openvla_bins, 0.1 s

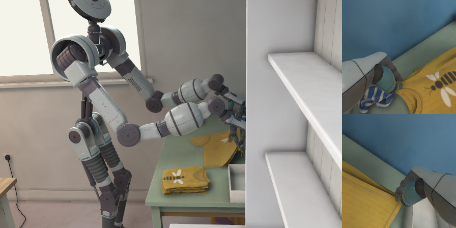R 354 153 1773, 9 94 33, 99 -4 -14, 0, tips 21 49 153, 30 60 154, 7 62 154. L 399 22 2121, 8 94 34, -99 3 14, 0, tips 19 -45 154, 26 -64 155, 6 -62 154. Base. Camera 1685, -7 -93 -35

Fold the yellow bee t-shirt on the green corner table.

131 117 124 127 129 125 0 128 128 128 128 128 128 128 128 128 130 117 124 127 129 125 0 128 128 128 128 128 128 128 128 128 128 128 128
